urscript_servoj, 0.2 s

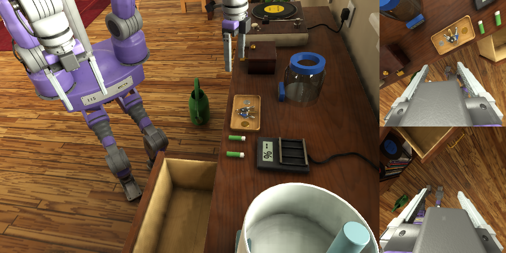R joints -8 0 87 -1 79 8, 400 -118 937, 0 0 -100, 0 -100 0, 80. L joints 17 14 93 3 80 5, 453 323 878, 0 0 -100, 38 -92 0, 75. Torso joints 184. Camera 1012 -152 1314, -64 33 -69, 55 83 -12
servoj([-0.1388, 0.0008, 1.5118, -0.0228, 1.3801, 0.1400]) # right
rq_move(0) # right
servoj([0.2961, 0.2443, 1.6300, 0.0525, 1.3935, 0.0906]) # left
rq_move(16) # left
set_torso([0.184])

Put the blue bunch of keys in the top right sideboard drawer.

servoj([-0.0896, -0.0350, 1.5175, -0.0175, 1.3827, 0.0912]) # right
servoj([0.2792, 0.3579, 1.6197, 0.0583, 1.3897, 0.2633]) # left
